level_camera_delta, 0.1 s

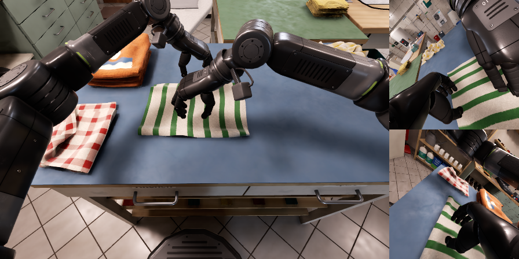R -2 378 320, -2 100 0, -99 -2 10, 39, tips 15 19 124, 21 74 125, 4 74 125, -13 75 122, -28 76 109. L 4 379 472, 0 100 0, -100 0 -7, 39, tips 15 -19 124, 21 -74 125, 4 -74 125, -13 -75 122, -28 -76 109. Base. Head 0 49. Camera 1306, 0 81 58, 100 0 0

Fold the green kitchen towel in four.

R500504500500500500501t500500500i500500500m500500500r500500500l500500500 L499504501500500500501t500500500i500500500m500500500r500500500l500500500 E500499
